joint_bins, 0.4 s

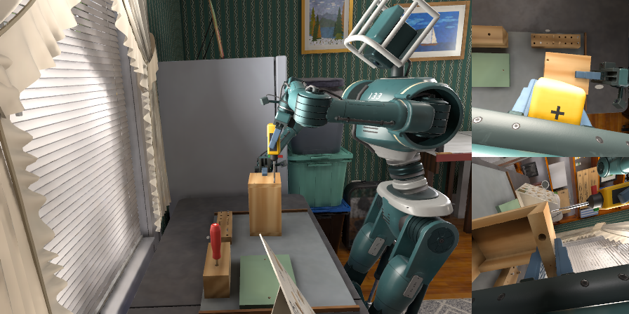R joints 71 56 -114 83 19 63 -47, 445 -168 956, 10 100 0, 0 0 100, 15. L joints 96 7 -82 102 76 -94 80, 421 -67 1110, 37 -9 -93, -24 -97 0, 42. Torso joints 447. Base. Camera 555 1122 1351, 0 -97 -23, -100 1 -4

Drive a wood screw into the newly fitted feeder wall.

128 129 128 129 128 127 128 0 134 128 134 129 132 122 132 73 128 128 128 128
